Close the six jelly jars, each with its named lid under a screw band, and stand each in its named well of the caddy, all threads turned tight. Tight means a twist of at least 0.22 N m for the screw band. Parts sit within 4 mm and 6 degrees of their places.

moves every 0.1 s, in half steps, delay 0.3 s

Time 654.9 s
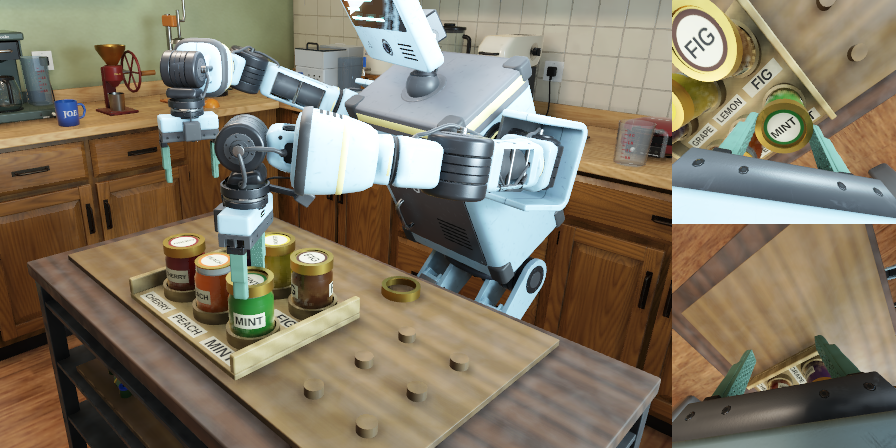C522 R426590528500600500591500541083e444544603 L468604440500600500478500402070e544560449

L502508501500618500500e499504497
L502508501501618498500e503504499
L502508501501618498500e501508498
L502508501501618498500e501508498
L502508501501618498500e501506498
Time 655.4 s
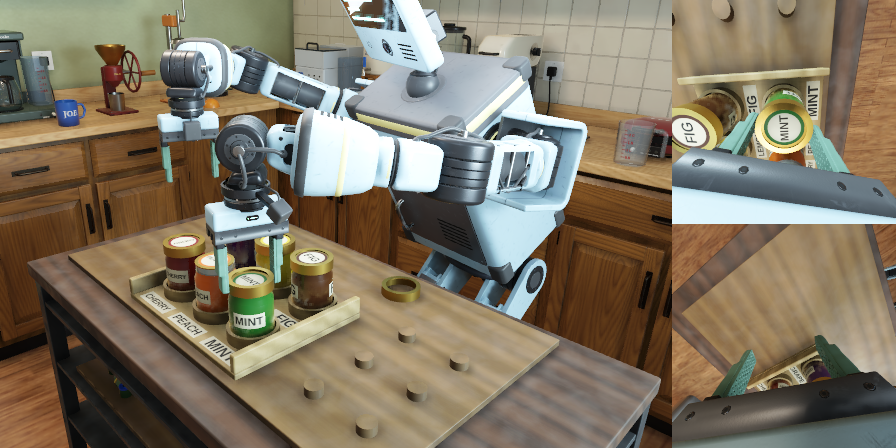C522 R426590528500600500591500541083e444544603 L468604440499600500403499474070e544561449

L502508501501618498500e501506498
L503508499503620499500e502506497
L503508499503618499500e502506497
L503510499501618498500e503506499
L503510499501618498500
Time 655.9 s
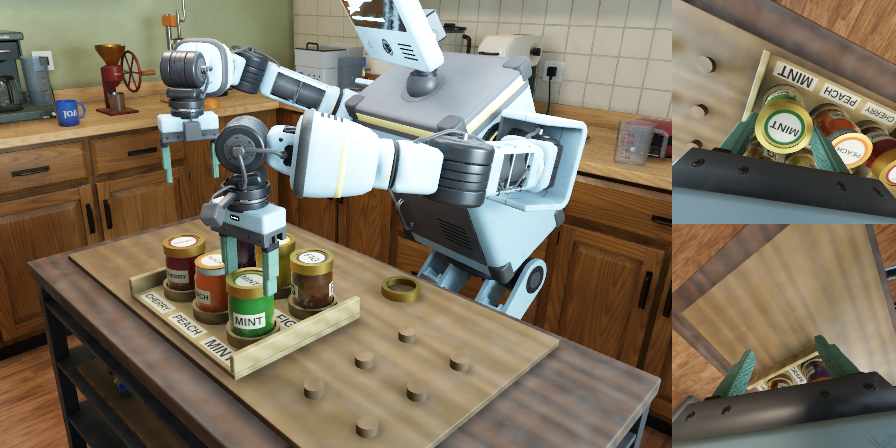C522 R426590528500600500591500541083e444544603 L468605440499600499434500575070e544561448

L503510499501616498500
L503510499501614498500
L501510498501614498500e500506500
L501510498501612498500
L501510498501612498500
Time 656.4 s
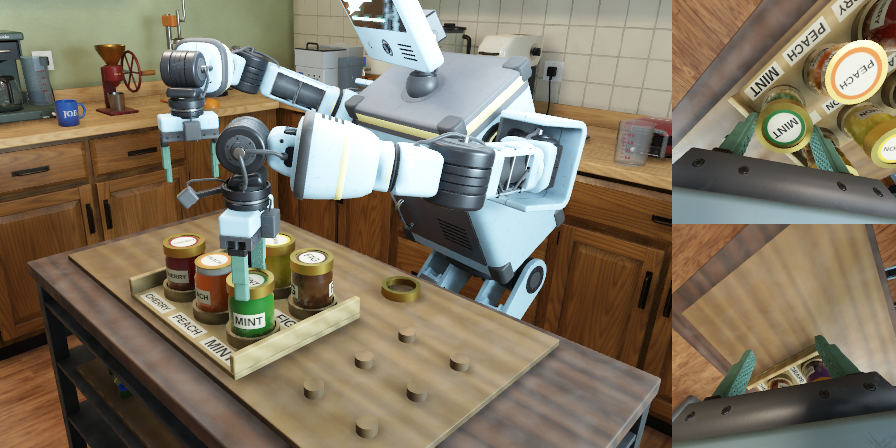C522 R426590528500600500591500541083e444544603 L468605440499600500547501588070e544563448

L501510498501612498500e500502500
L501510498501614498500
L501510498501616498500
L500510500501618498500e499502502
L500510500501618498500
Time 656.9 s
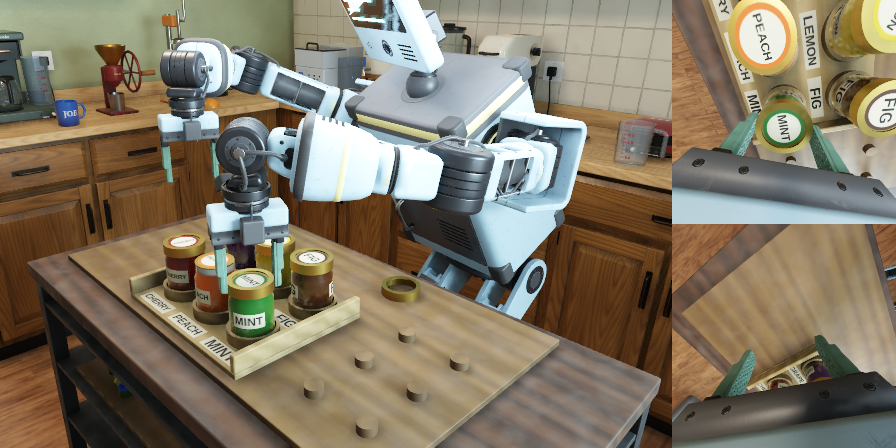C522 R426590528500600500591500541083e444544603 L468605440499600500599501513070e544563448

L500510500501618498500
L500510500501618498500
L500510500500584500500
L500508500500536500511
hold
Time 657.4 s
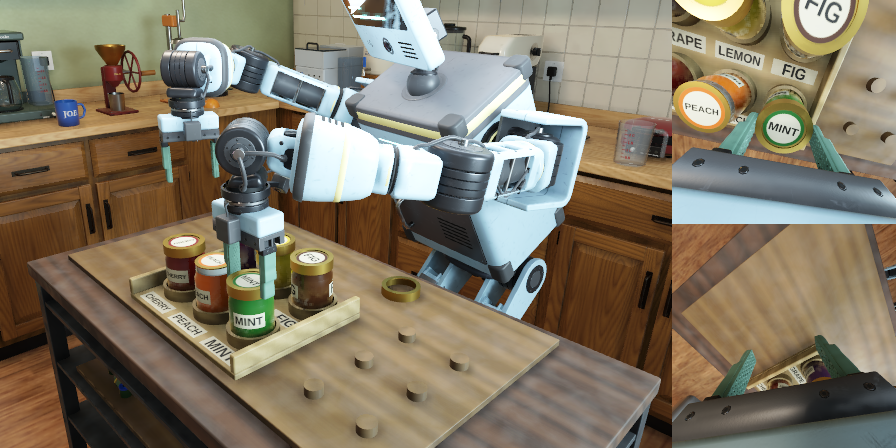C522 R426590528500600500591500541083e444543603 L468605440499600500556500417070e544564448

L500504500500500500500
L500498500498466499500e499494502
L500496500498420499500
L500492500500396500500e502490501
L500492500500390500500
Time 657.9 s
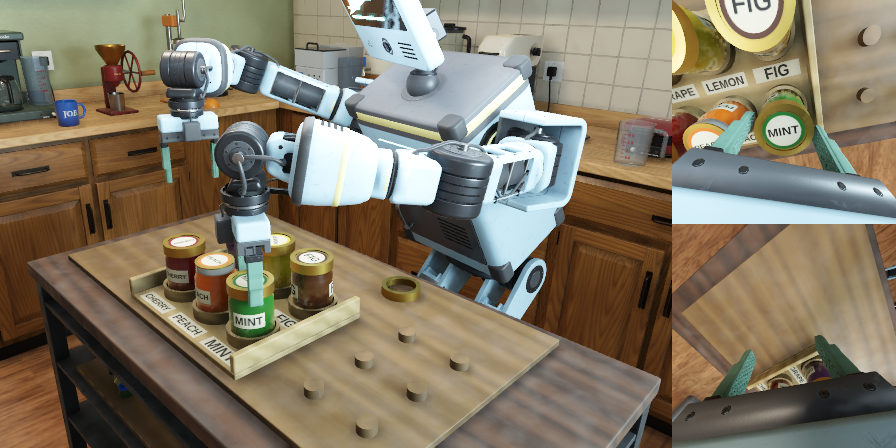C522 R426590528500600500591500541083e444544603 L468606440500600500536500407081e544564448

L500496500500388500500
L502498501500388500479
L501496498500420500500
L500498500500468500500
L501500503500494500500
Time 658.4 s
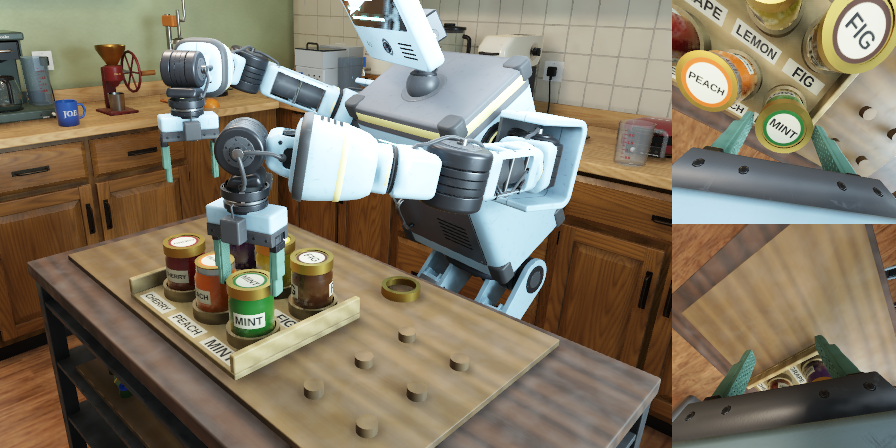C522 R426590528500600500591500541083e444544603 L468605440500600500598500479081e544563448

L501500503500502500500
Re500502500 L499506504500534500500e500496500
L498516506501580498500
L500520507501606498500
L500524507503614499500e505510496
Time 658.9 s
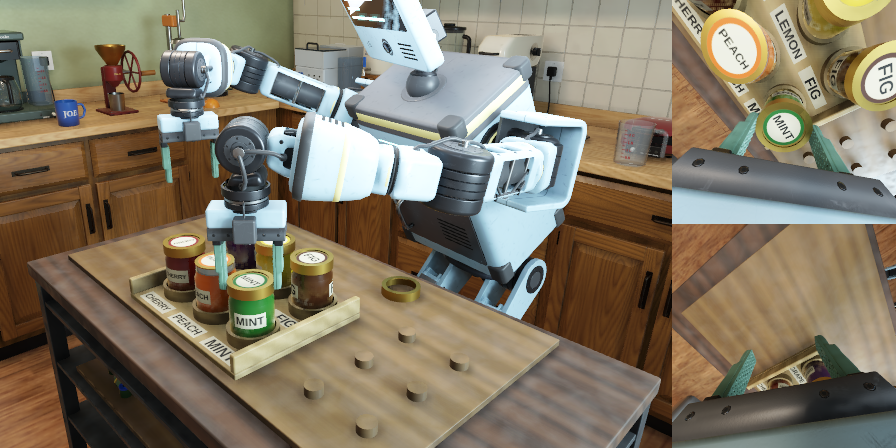C522 R426590528500600500591500541083e444544603 L468605440500600500600500500070e544563448

L500524507503614499500
L500524507504614498500
L498522506502584497500
L498522506502538497500
hold
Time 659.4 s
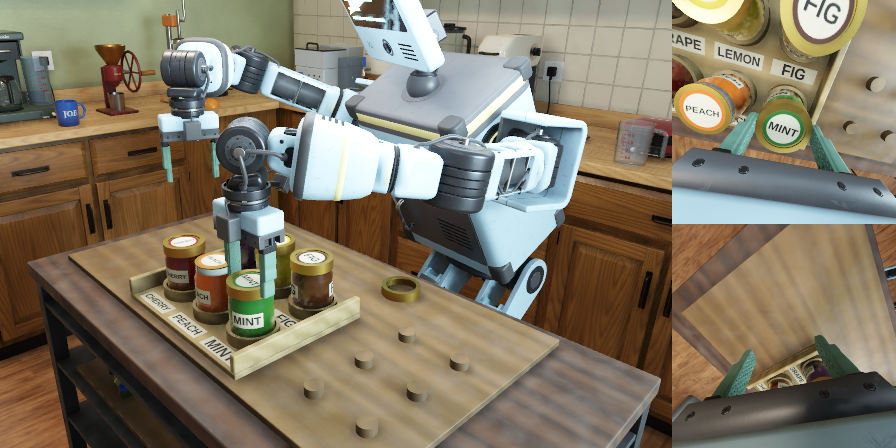C522 R426590528500600500591500541083e444544603 L468605440499600499556500417070e544564448

hold
L498502499500500500500
hold
hold
hold
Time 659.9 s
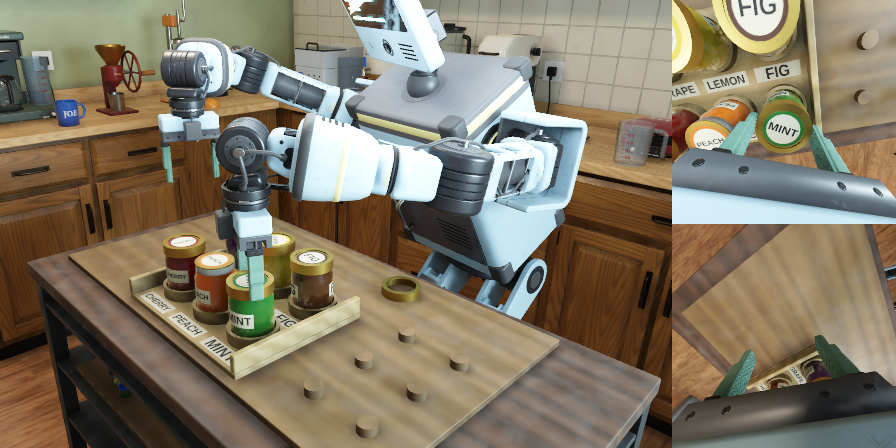C522 R426590528500600500591500541083e444544603 L468605440500600499535499406070e544564448

L500500500500500500500
hold
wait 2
L500500500500500500516
hold
hold
